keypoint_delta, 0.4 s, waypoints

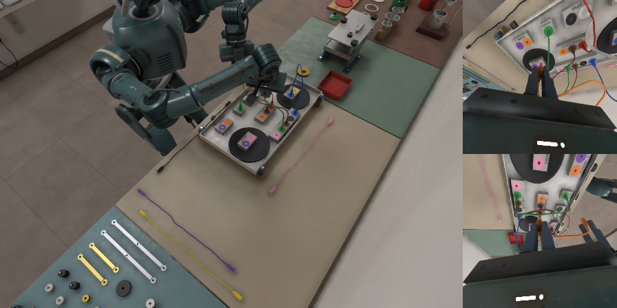R 110 661 632, 11 93 35, -95 0 31, 9. L 23 691 728, 8 93 -35, 98 -1 20, 9. Base. Camera 924, 0 86 52, 100 0 0

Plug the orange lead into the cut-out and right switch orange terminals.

R486540512510480538528480534 L438557499509481465528481465 B500500500
